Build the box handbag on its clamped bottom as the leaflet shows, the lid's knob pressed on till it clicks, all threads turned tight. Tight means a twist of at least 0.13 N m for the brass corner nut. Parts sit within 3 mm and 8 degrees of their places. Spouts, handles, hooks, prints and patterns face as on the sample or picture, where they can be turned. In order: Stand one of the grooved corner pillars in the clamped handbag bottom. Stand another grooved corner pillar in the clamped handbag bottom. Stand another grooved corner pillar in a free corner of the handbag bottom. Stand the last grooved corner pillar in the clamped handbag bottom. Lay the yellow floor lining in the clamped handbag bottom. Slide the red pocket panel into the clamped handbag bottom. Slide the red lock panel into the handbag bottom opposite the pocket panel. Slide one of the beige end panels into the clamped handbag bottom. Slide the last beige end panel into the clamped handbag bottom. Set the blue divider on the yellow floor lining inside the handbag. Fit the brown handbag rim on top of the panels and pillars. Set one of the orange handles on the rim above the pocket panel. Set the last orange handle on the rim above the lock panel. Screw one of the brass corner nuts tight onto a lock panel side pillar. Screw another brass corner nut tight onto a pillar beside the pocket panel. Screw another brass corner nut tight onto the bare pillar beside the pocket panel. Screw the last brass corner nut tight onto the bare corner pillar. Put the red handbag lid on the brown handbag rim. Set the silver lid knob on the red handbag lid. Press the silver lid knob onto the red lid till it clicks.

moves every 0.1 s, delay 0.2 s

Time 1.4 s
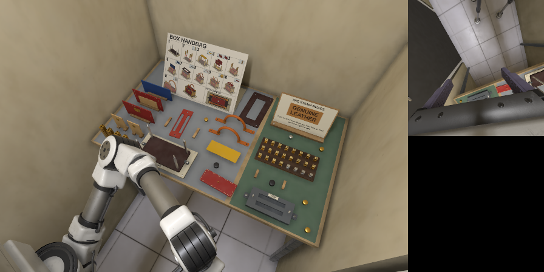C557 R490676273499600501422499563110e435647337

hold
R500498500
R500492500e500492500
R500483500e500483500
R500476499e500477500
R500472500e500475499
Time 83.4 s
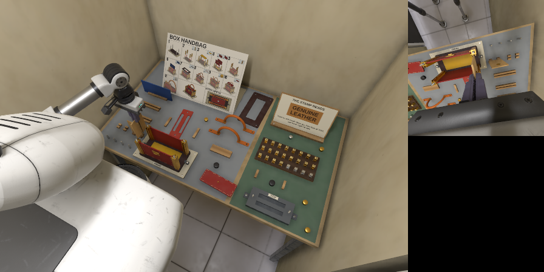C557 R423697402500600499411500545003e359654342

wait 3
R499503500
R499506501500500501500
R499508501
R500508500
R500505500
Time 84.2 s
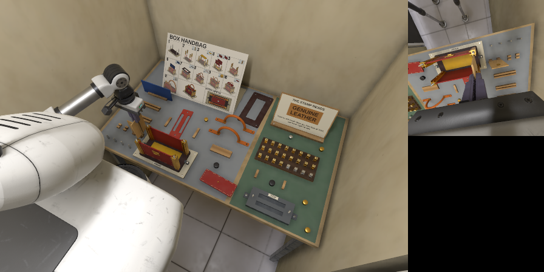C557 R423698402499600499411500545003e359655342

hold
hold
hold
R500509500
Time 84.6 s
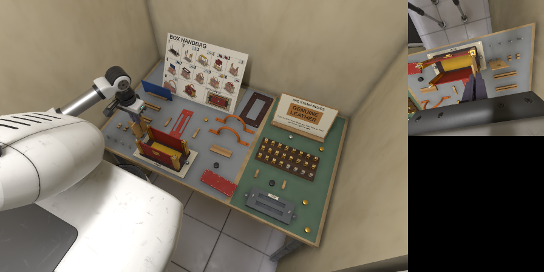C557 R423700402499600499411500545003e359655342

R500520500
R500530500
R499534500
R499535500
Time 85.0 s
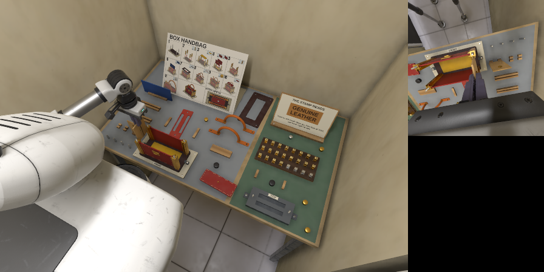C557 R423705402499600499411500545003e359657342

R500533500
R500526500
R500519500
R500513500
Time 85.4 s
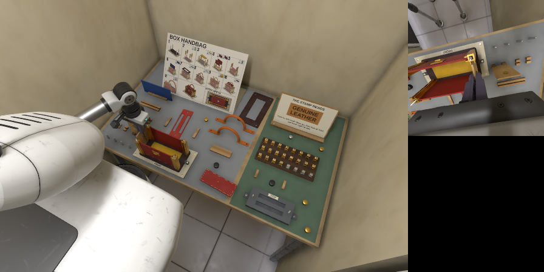C557 R423719402499600499411500545003e358664341

R500509500
R500505501
hold
hold
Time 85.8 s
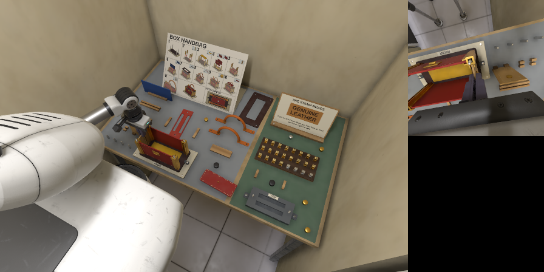C557 R423724402499600499411500545003e358667341

R500502501500500500513
hold
hold
hold
hold
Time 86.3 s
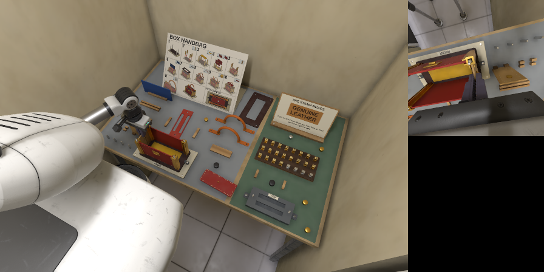C557 R423724402499600499411500545016e358667341

hold
hold
hold
R500489499
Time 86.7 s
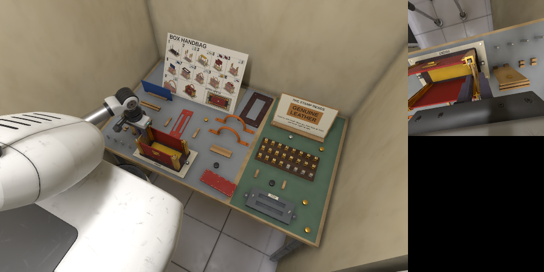C557 R423724403499600499411500545016e358668341

R500479500500499500506
R498478503500494500500
R495484506500486500500
R491492510500474500500
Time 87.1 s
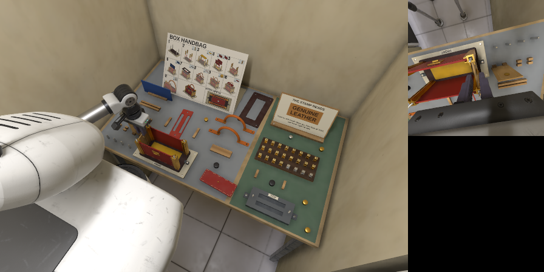C557 R423718403499600499409500542018e358664341

R488498514500464500500
R486501517500457500500
R485501519500454500500
R485501519500454500500e502499505
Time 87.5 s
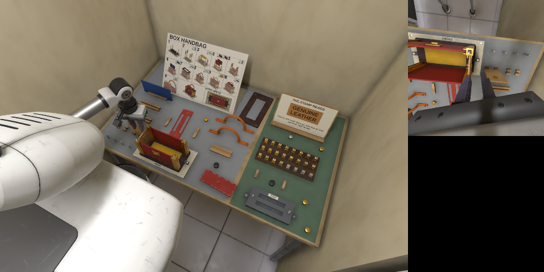C557 R419716407499600499400500505022e358662342

R485502518500454500500e502500505
R486502518501454500500e502501505
R486501517501457500500
R488502514500464500500
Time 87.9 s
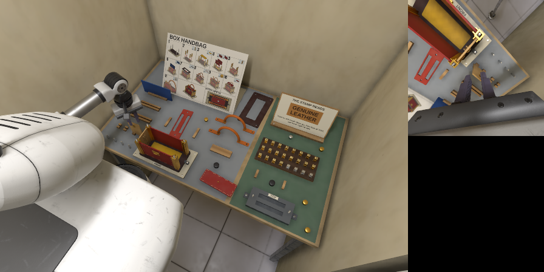C557 R412717416500600499423499437022e359661344

R491505511500472500500
R495510507500483500500
R498514503500492500500
R499511500
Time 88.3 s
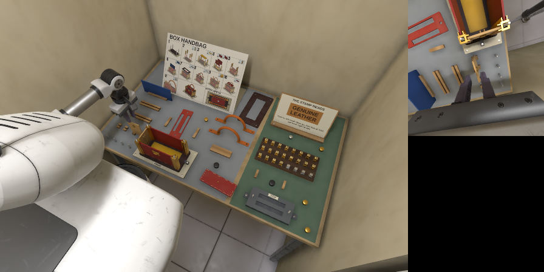C557 R408719421500600499454499411022e360662346

hold
hold
hold
hold
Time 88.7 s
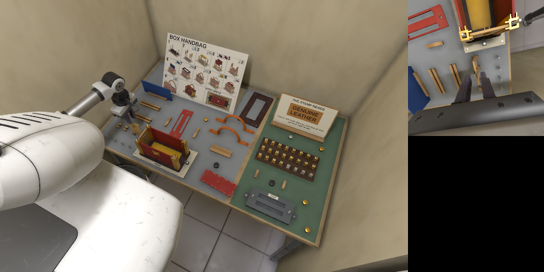C557 R408721421500600499456499410022e359663346

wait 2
R500508501
R499516501500501501500
R499519500
R500516500
R500510500
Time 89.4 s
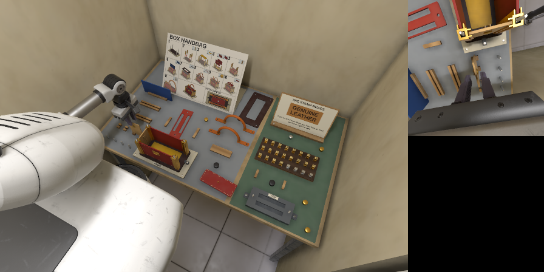C557 R408725421499600499455499411022e360664346

hold
hold
R500500500500501500478
hold
hold
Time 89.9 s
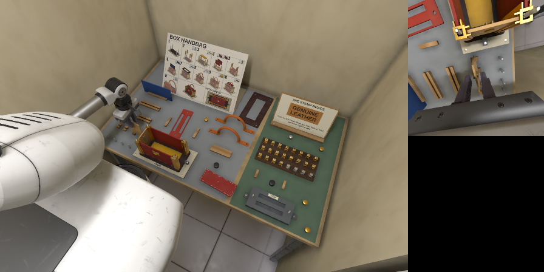C557 R408729421499600499455499411022e360666346

hold
hold
hold
hold
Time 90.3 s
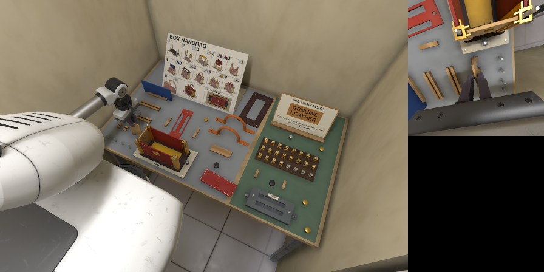C557 R408729421499600499454499411003e360666346

hold
R500488500
R500474500
R500455500
R501443499500499500500
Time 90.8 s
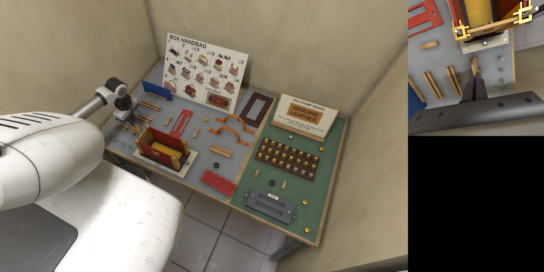C557 R408728421499600499454499411003e360666346

R504436497500497500500
R509437494500493499500
R518447488500486499500
R529460481500478500500
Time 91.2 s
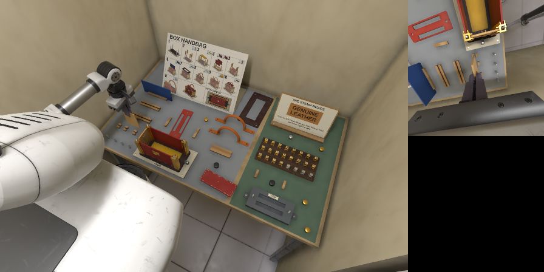C557 R409703420499600499457499410003e361651345

R541478473500468500500
R550492467499461500500
R555502464499457499500
R556505463500456499500e511484510
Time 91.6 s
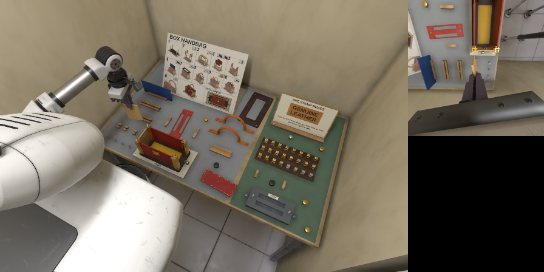C557 R422689411499600500492500400003e364640345

R557505463500456499500e512490516
R556505463499457499500e513498525
R552505466499459499500e515502530
R547505469500463499500e517502530
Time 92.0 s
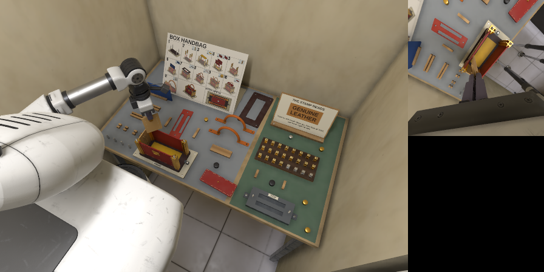C557 R441690398499600500544500410003e367635348

R538506475500470500500e517501527
R529506481499478500500e513505524
R517510489499486499500e508507516
R508514495500493499500
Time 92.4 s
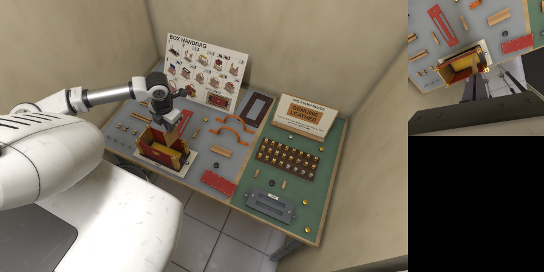C557 R461692384499600500585501447003e376636362

R503511498
hold
hold
hold
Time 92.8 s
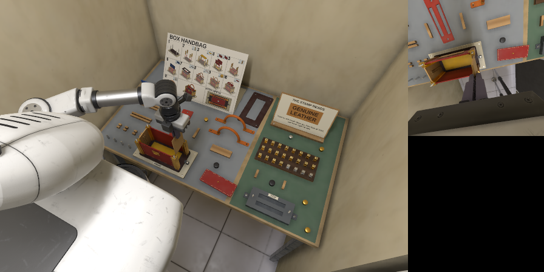C557 R465696382500600499589500455003e377637364

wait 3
R498502501
R496505501500500501500
R496507500
R498507500
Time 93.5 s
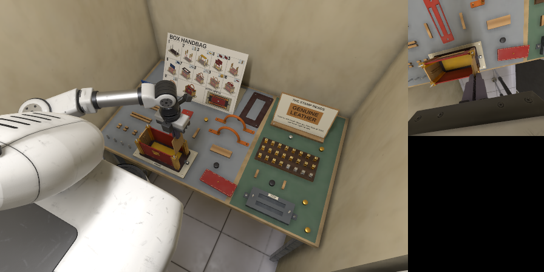C557 R464697382499600499589500455003e376637364

R500505500
hold
hold
hold
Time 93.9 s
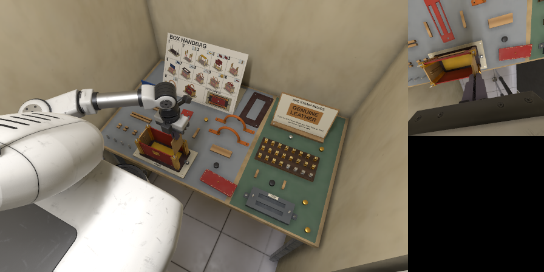C557 R463699382499600499589501455003e376638364

R500500500
R500499500500501500500
R500500500
R500503500500501500500
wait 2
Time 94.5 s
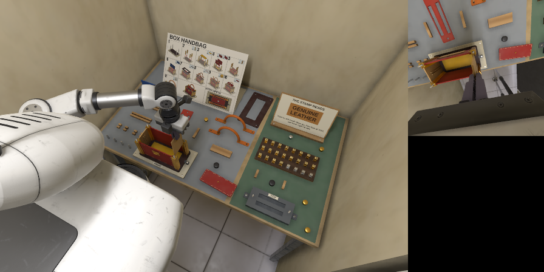C557 R463699382499600499589501454003e376638364

R500500500500499500500
R500499500501498500500
R500500500501497500500
R500503500500497500500
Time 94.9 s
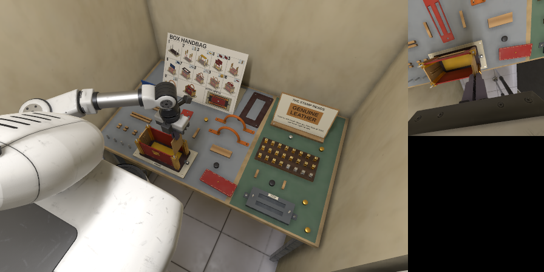C557 R464699382499600500589501455003e376637364

hold
hold
R500500500499502500500
R499499500499503500500
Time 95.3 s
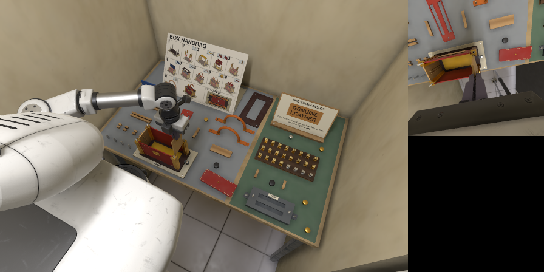C557 R463699382499600500590501457003e376637363

R499500500
R499503501500502500500
hold
hold
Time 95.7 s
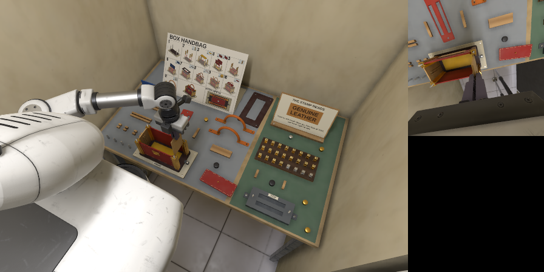C557 R463698382499600499589501455003e376638363

R501501500500499500500
R502499499500498500500
R502501499500498500500
R502503499500498500500
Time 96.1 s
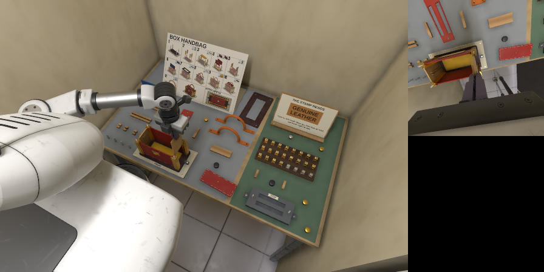C557 R463698382499600500589501454003e376638363

hold
hold
hold
R500509500
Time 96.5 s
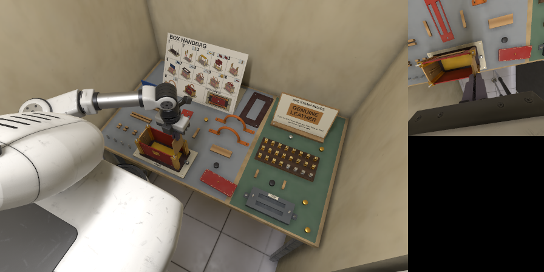C557 R464699382499600500590501456003e376637364

R500520500
R500530500
R500534500
R500535500
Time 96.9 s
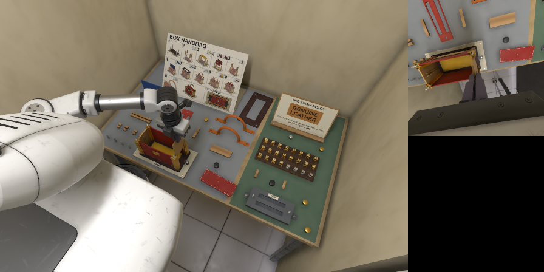C557 R464706382499600499590501456003e376640365

R501534500
R501527500
R500519499
R500512500
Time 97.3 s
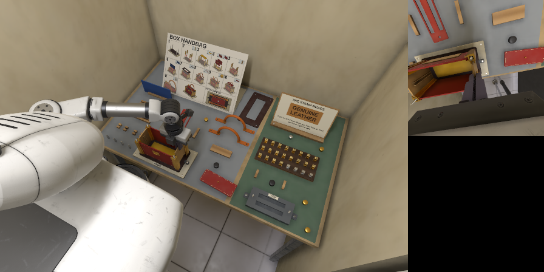C557 R464720382499600499590501456003e377645368

R500509500
hold
hold
hold
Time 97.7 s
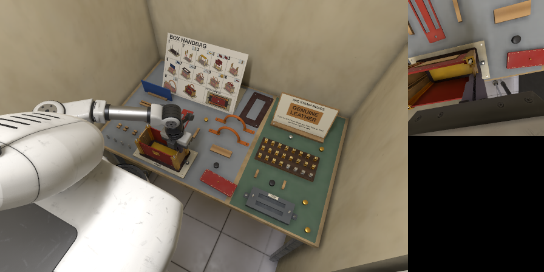C557 R464723382499600500590501456003e377647369

R500491500
R500481500
R500473500
R500472500e499490494
R500471500e499491494
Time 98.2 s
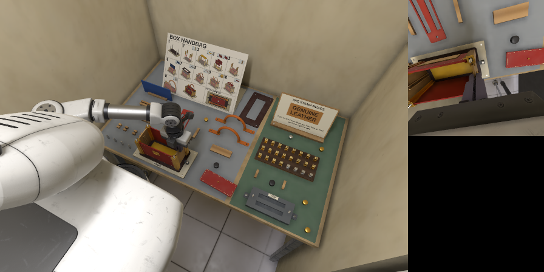C557 R464719382499600500590501456003e377644367

R500470500
R500470499
R500471499
R500475500
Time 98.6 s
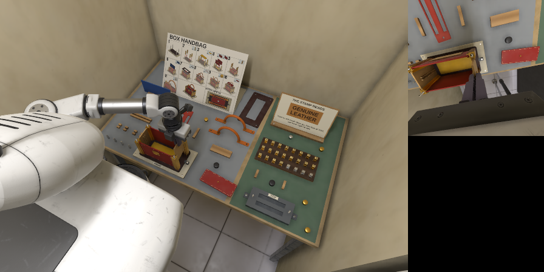C557 R464706382499600500590501456003e376640365

R500480500
R500488500
hold
hold
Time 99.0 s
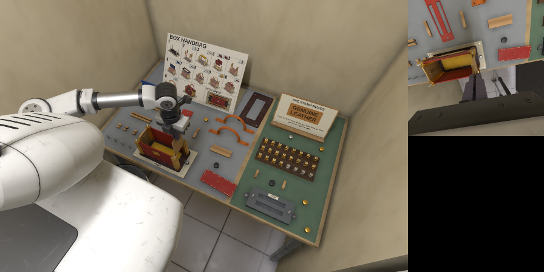C557 R464697381499600500590501456003e376636363

hold
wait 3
R499503501
R498506501500501500500
R499507501
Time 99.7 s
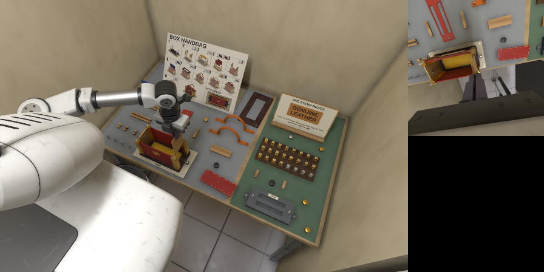C557 R464696382499600500590501456003e376636363

R500507500
hold
hold
hold
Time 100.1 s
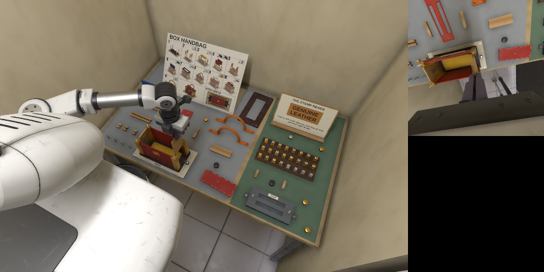C557 R464699382499600499590501456003e376637364

R499509500
R500520500
R500530500
R500534500
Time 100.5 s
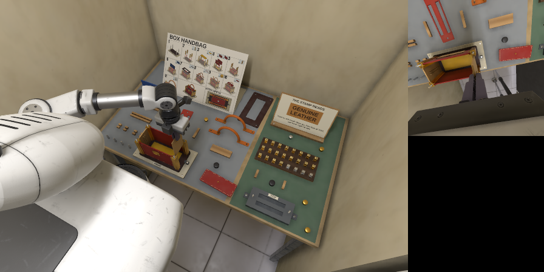C557 R464702382499600499590501456003e376639364

R500535500
R500533500
R501526500
R500519500
